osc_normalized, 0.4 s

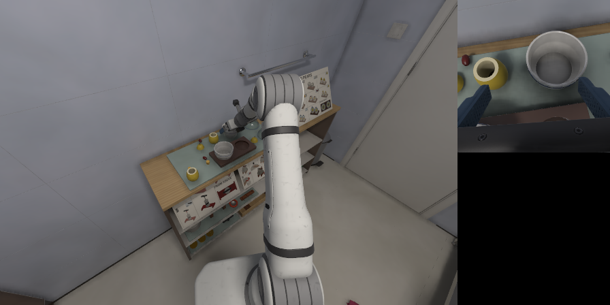R 782 0 916, 60 26 -76, 39 -92 -1, 110. Camera 5 137 1502, 71 -11 -70, -16 -99 0

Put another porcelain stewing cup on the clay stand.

[0.182, -0.096, -0.082, -0.001, -0.004, -0.028, -1.00]
